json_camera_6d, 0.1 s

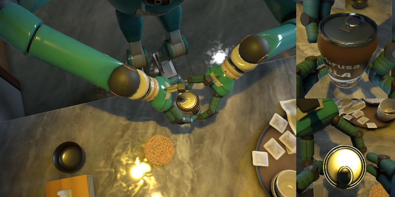R 112 12 766, 71 22 67, -1 95 -31, 73, tips 0 -46 146, 12 44 147, -12 44 147. L 131 19 808, -57 61 55, -48 -79 38, 59, tips 0 39 145, 12 -37 147, -12 -36 146. Camera 899, 0 -30 -95
{"right": {"position": [0.112, 0.012, 0.766], "rotation": [0.703, -0.209, -0.680, -0.012, 0.952, -0.306], "gripper": 0.073, "thumb": [0.000, -0.046, 0.146], "index": [0.012, 0.044, 0.147], "middle": [-0.012, 0.044, 0.147]}, "left": {"position": [0.131, 0.019, 0.808], "rotation": [-0.664, 0.043, -0.747, -0.479, -0.792, 0.380], "gripper": 0.059, "thumb": [0.000, 0.039, 0.145], "index": [0.012, -0.037, 0.147], "middle": [-0.012, -0.036, 0.146]}}

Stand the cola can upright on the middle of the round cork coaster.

{"right": {"position": [0.102, 0.009, 0.757], "rotation": [0.703, -0.209, -0.680, -0.012, 0.952, -0.306], "gripper": 0.105, "thumb": [0.000, -0.064, 0.146], "index": [0.012, 0.062, 0.147], "middle": [-0.012, 0.062, 0.147]}, "left": {"position": [0.131, 0.019, 0.806], "rotation": [-0.663, 0.042, -0.747, -0.479, -0.791, 0.380], "gripper": 0.043, "thumb": [0.000, 0.012, 0.139], "index": [0.012, -0.016, 0.143], "middle": [-0.012, -0.016, 0.142]}}
